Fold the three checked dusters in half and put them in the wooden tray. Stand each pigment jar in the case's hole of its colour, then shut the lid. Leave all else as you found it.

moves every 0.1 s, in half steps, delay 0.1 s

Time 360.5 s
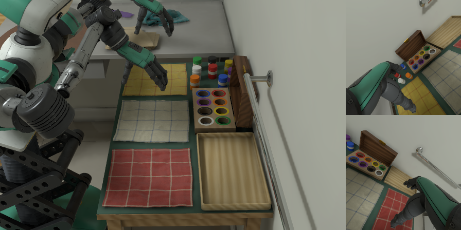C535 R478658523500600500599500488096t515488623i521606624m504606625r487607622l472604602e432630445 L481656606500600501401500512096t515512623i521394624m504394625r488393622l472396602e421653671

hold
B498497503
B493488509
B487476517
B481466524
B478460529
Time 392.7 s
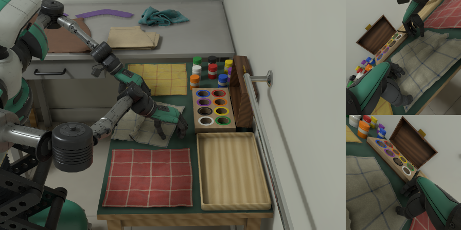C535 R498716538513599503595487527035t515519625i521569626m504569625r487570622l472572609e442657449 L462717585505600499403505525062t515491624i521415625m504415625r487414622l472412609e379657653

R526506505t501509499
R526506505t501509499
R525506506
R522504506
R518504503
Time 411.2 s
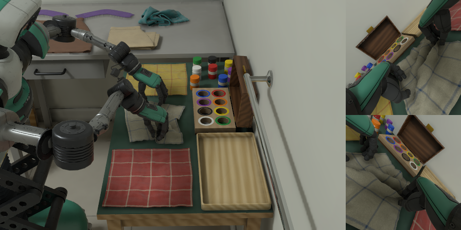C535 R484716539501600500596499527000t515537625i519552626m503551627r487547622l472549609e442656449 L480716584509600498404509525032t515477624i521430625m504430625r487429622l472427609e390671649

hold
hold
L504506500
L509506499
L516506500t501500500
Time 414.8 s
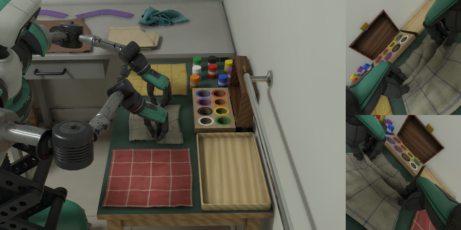C535 R484716539501600500596499527000t515537625i519552626m503551627r487547622l472549609e442656449 L485717583501600500403501525007t516466626i521443627m504444626r487448622l473445610e398676645

Lt499497499i500509498m500507499r501505500l500506500
Li500509498m500507499
Lt499495499i500504499m500501499
Lt500486496i499506498m500502498r500501500
Lt501477492i498510496m501503497
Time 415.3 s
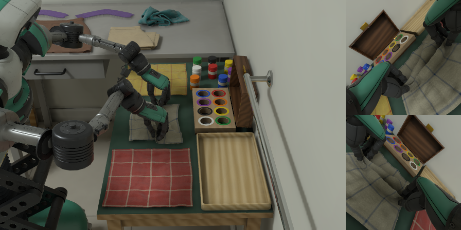C535 R484716539501600500596499527000t515537625i519552626m503551627r487547622l472549609e442656449 L485717583501600500403501525001t516464625i522448626m504449626r488452622l472451610e398676645

Lt502473489i498513494m501506496
Lm501506497
Lt502474490
hold
hold
L501502502
Li500515494
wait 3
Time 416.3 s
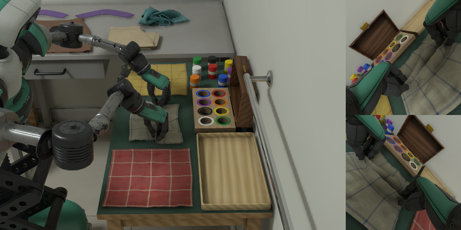C535 R484716539501600500596499527000t515537625i519552626m503551627r487547622l472549609e442656449 L485717584501600500403501525000t516462625i523447626m504448626r487452622l472451610e397676645

R500498500 L500498500
R500492500 L500494500
R500484500 L500484500500502500500
R500478500501502502500 L498476501
R500472500 L498470501501504502500
R502466499498502501500 L498468501
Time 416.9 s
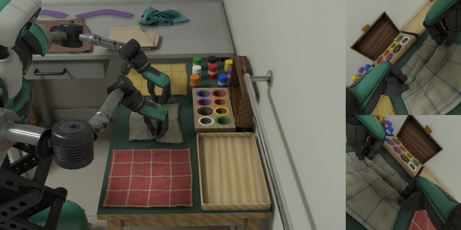C535 R484713539500600501597499526000t515537625i519552626m503551627r487547622l472549609e442654448 L485713584501600500403501525000t516462625i523447626m504448626r487452622l472451610e398675645

R502464499498502501500 L500464500
R502464499 L500464500500502500500e506484503
R502464499 L499464498
R502464499 L500464500
R501464497 L499464498
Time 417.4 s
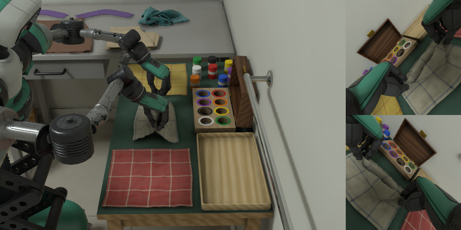C535 R485705539500600500597500525000t515537625i519552626m503551627r487547622l472549609e442651448 L485705584500600500404500527000t516462625i523447626m504448626r487452622l472451610e399672645

R501464495 L501464497
R505464493501500497500 L500466493499500498500
R506466490 L504464491
R506466487500500496500 L505466488501498497500
R507466484500500496500 L506466487500498496500
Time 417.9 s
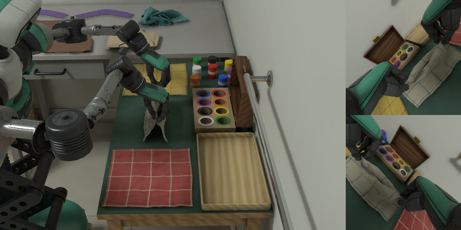C535 R486695537501600500597499525000t515537625i519552626m503551627r487547622l472549609e441646446 L486695582501600500404501527000t516462625i523447626m504448626r487452622l472451610e403671644

R507468484500498496500 L505468485500498496500
R507470484500498496500 L505468485500498496500
R508472486500498496500 L504472486501498495500
R506478487500498496500 L503478489500498496500
R504484491 L502484492
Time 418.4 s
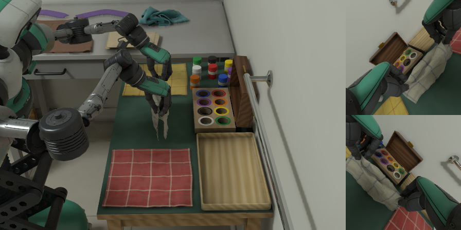C535 R488687533506600500596495526000t515537625i519552626m503551627r487547622l472549609e439643443 L487688579506600500403505525000t516462625i523447626m504448626r487452622l472451610e407671642

R501490495 L501490495499500498500
R501494497 L501494497
hold
hold
L500500500
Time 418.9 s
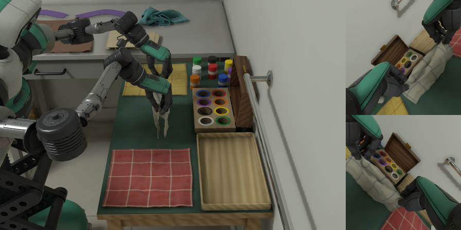C535 R488685532506600500596494527000t515537625i519552626m503551627r487547622l472549609e439643442 L488686578507600500403506525000t516462625i523447626m504448626r487452622l472451610e408671641

hold
hold
hold
hold
hold
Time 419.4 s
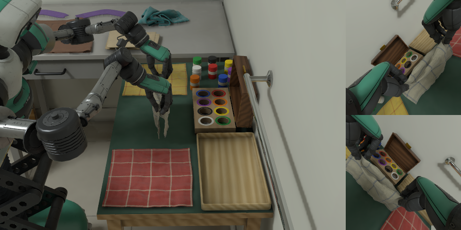C535 R488685532506600500596494527000t515537625i519552626m503551627r487547622l472549609e439643442 L488686578507600500403506525000t516462625i523447626m504448626r487452622l472451610e408671641

hold
hold
hold
hold
hold
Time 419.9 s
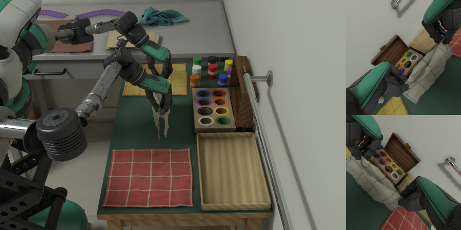C535 R488685532506600500596494527000t515537625i519552626m503551627r487547622l472549609e439643442 L488686578507600500403506525000t516462625i523447626m504448626r487452622l472451610e408671641

hold
hold
hold
hold
hold
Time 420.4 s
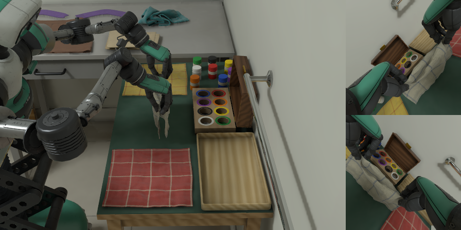C535 R488685532506600500596494527000t515537625i519552626m503551627r487547622l472549609e439643442 L488686578507600500403506525000t516462625i523447626m504448626r487452622l472451610e408671641

R501498497 L501498497
R501498495501500497500 L501498495
R502496487 L500496488501500497500
R502496483 L502496483
R503494477499500498500 L503494477501500497500
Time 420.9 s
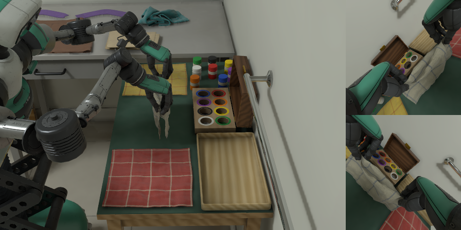C535 R489685530508600500596493527000t515537625i519552626m503551627r487547622l472549609e438643440 L488685576508600500403508525000t516462625i523447626m504448626r487452622l472451610e409671640

R505494474 L505494474
R509494467501500497500 L507494468501500497500
R509492464500500496500 L509492464500500496500
R511492459500500496500 L512490461500500496500
R513490458500500496500 L513490458500500496500
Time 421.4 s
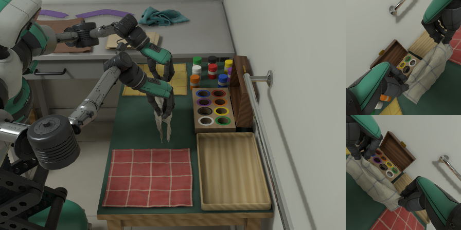C535 R491684523510599500596490527000t515537625i519552626m503551627r487547622l472549609e435643433 L491684568510599500404510525000t516462625i523447626m504448626r487452622l472451610e416673635

R516492456500500496500 L513492455500500496500
R518492455500500496500 L515492454500500493500
R518492455501500495500e476498467 L517492453500500493500
R519492454500500493500 L519492454500500493500
R522494455499500494500 L522492455500500493500
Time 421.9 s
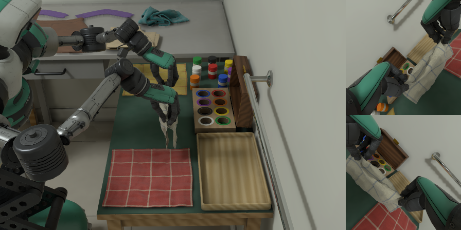C535 R496681511515599501595485527000t515537625i519552626m503551627r487547622l472549609e429643425 L495682556515599500404514525000t516462625i523447626m504448626r487452622l472451610e424674626

R523496456499500494500 L523494456499500494500
R524498458499500494500 L524496458499500494500
R524498458500500493500 L523498461500500493500e522494471
R525498460500500493500 L525498460500500493500
R528498461500500493500 L528498461500500493500
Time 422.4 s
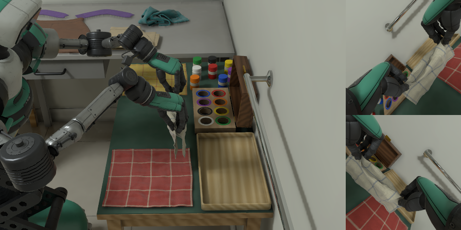C535 R502681500521598500594480527000t515537625i519552626m503551627r487547622l472549609e424645419 L502681545521598501405520525000t516462625i523447626m504448626r487452622l472451610e431673617

R530500460500500493500 L530500460500500493500
R533500458500500493500 L530498460499500491500
R534500459500500493500 L532500460499500491500
R536498458500500493500 L535500461499500491500
R538500462499500491500 L538500462499500491500
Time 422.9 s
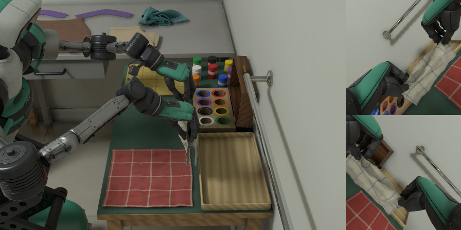C535 R511681489527596501593474527000t515537625i519552626m503551627r487547622l472549609e421647416 L511681535527596501407526525000t516462625i523447626m504448626r487452622l472451610e436673607

R539500463499500491500 L538500462499500491500
R540500465500500493500 L540498465499500491500
R539498468500500493500 L540498470499500491500
R540500474499500491500 L540500474499500491500
R542500478499500491500 L542500478499500491500
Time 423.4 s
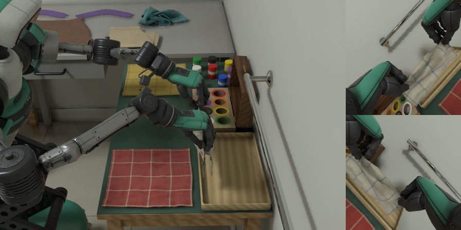C535 R522681480533594501591468527000t515537625i519552626m503551627r487547622l472549609e421649416 L522681526533594501409532525000t516462625i523447626m504448626r487452622l472451610e440672598

R544500484499500491500 L543498482499500491500
R545500485499500491500 L545500485499500491500e507488477
R546504487500502488500 L546504487500500488500
R547506489500502488500e516502516 L547506489500500488500
R546510492500500488500 L545510490498500489500
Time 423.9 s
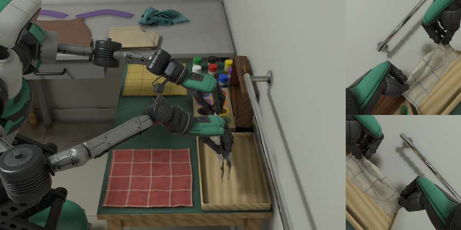C535 R534681476541591500588460527000t515537625i519552626m503551627r487547622l472549609e425650419 L534682522541591501412539525000t516462625i523447626m504448626r487452622l472451610e442670590

R546510492499500491500 L545512490498500489500
R542516492499500491500 L543514494499500491500
R540514493499500491500 L540514493500500493500
R535514493500500493500 L535514493500500493500
R532512495 L532514495
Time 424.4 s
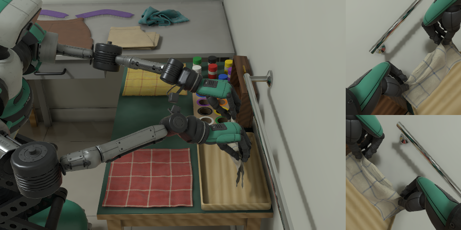C535 R546685474548588500585454527000t515538625i519552626m503551627r487547622l472549609e430653425 L546685520547588501415546525000t516462625i523447626m504448626r487452622l472451610e442670583

R527514498501500497500 L527514498500500496500
R522516501 L522514501
R517516502499500498500 L517514502
R514510501 L514512501499500498500
R509506499 L509506499
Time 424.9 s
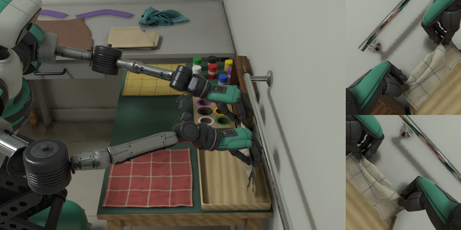C535 R553689474549587501584452527000t515538625i519552626m503551627r487547622l472549609e433654429 L552689519549587501416548525000t516462625i523447626m504448626r487452622l472451610e442669578

R504504500501500497500 L504504500
hold
hold
hold
hold
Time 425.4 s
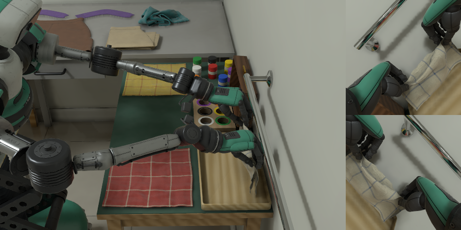C535 R554690474550586501583451527000t515538625i519552626m503551627r487547622l472549609e433655430 L553690519550587501416548525000t516462625i523447626m504448626r487452622l472451610e442669577

hold
L498498501
hold
hold
hold
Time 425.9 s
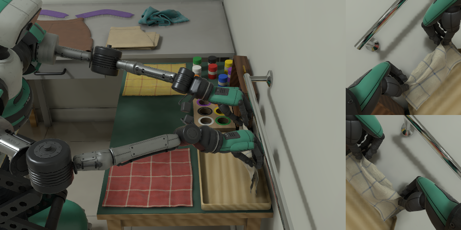C535 R554690474550586501583451527000t515538625i519552626m503551627r487547622l472549609e433655430 L553690519550587500416548525000t516462625i523447626m504448626r487452622l472451610e442669578

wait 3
R500500500 L498500501
R498504501 L498504501
R496510500 L496510500
R494514501 L494514501
R491518501 L492518502
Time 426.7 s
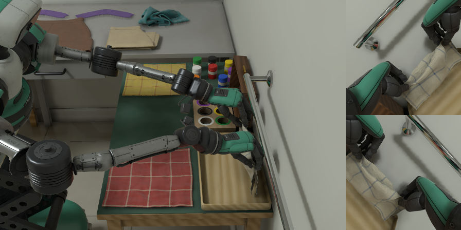C535 R553692474550586501583451527000t515538625i519552626m503551627r487547622l472549609e433656429 L552692520550587500416548525000t516462625i523447626m504448626r487452622l472451610e442671578

R488520503 L489520502
R484522500 L485522502
R481522499 L482524501
R479522500 L479522500e495514519
R478524499 L477522500
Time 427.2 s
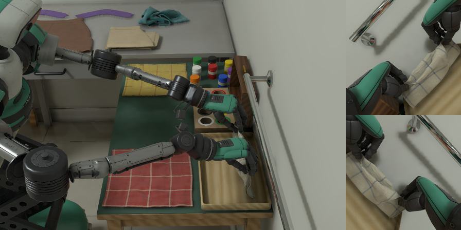C535 R549698474550586501583451527000t515538625i519552626m503551627r487547622l472549609e431659426 L549698520550587501416548525000t516462625i523447626m504448626r487452622l472451610e441675582

R478522499 L477522500
R477522500499500503500 L479522500
R478522501 L479522500499500503500
R479522500499500503500 L478522499
R478522499500500504500 L477522500500500504500
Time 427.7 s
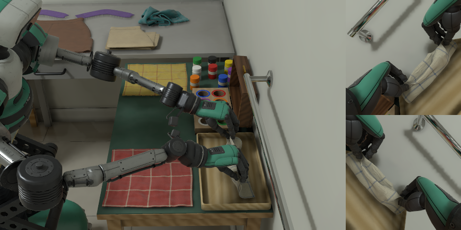C535 R544704474549587500584453527000t515538625i519552626m503551627r487547622l472549609e427662423 L543704520549587500416548525000t516462625i523447626m504448626r487452622l472451610e439680586

R477520500 L477520500
R477522500500500504500 L478518501500500504500
R477520500 L478520501
R477518500499500503500 L477518500499500503500
R475518501 L475520501
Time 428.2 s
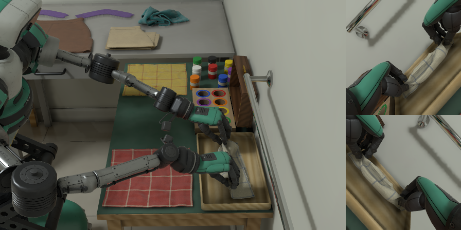C535 R538709474546589500585455527000t515538625i519552626m503551627r487547622l472549609e424664420 L537710520547589501414545525000t516462625i523447626m504448626r487452622l472451610e437683589

R475516501501500502500 L477516500499500503500
R477512500501500502500 L478512501
R479508500500500504500 L479508500502500503500
R484506500 L481506499e499498510
R488502500 L487502498499500503500
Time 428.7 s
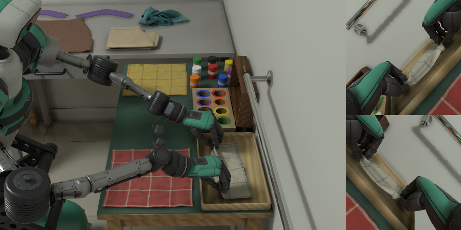C535 R532712474544590501586457527000t515538625i519552626m503551627r487547622l472549609e422665417 L531713520545590501413543525000t516462625i523447626m504448626r487452622l472451610e436686592

R491502501 L494500501
L496500500
hold
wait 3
L500498500t501476490i497514494
Rt502520492i501490496m502494495r500502500l500502500 Lt501482493i497510496m500504497r500499499l500498500
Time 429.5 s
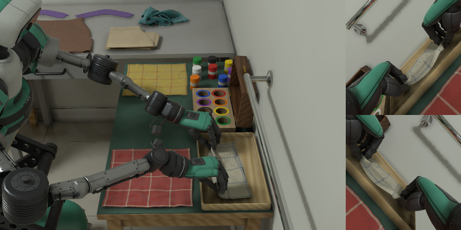C535 R531713474544590501586457527000t515537625i519552626m503551627r487547622l472549609e421665417 L530713520544590500413542525000t516462625i522447626m504448626r487452622l472451610e435686592

Rt501508497i501499498m501501497r500507500l499506500 L500496500t499493497i498502498m500499499r500494500l500496499
R500498500t500500499i501504499m501506498r500510500l501507500 Lt499501499i500497499m500496499r500493499l500491500
Rt500498499i500505499l500509500 Lt499502500i500496499m500496500r500492500l500493500
Rm500504499 Lm500496500l499493500
Rl500504500 Lt499502500m500498500l500497500
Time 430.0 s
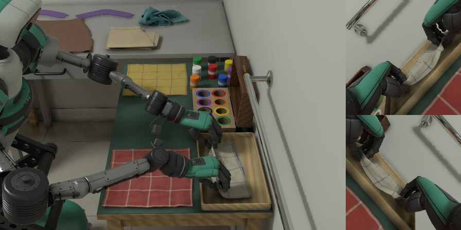C535 R531713474544590501586457527004t515538624i521557625m504557625r487557622l472557609e421665417 L530713520544590500413542525005t515463625i521443625m504443625r487444621l473443609e435686592

Rm500501500 Ll500498500
Rt500497500i500503500m500503500r500503500l500503500 Lt500502500i500498500m500498500r500497500l500497500
R498496501499500503500m500502500l500503500 L500498500501500502500t500502500r500497500l500497500
R500496500500500504500t500496500i500503500m500503500r500504500l500504500 L500498500500500504500t501502500i500497500m500497500r500497500l500497500
R500494500500500507500t500496500i500504500m500504500r500504500l500504500 L500494500500500507500t501504500i500496500m500496500r500496500l500495500
R500496500501500509500 L500494500501500509500t500502500i500498500m500498500r500498500l500498500
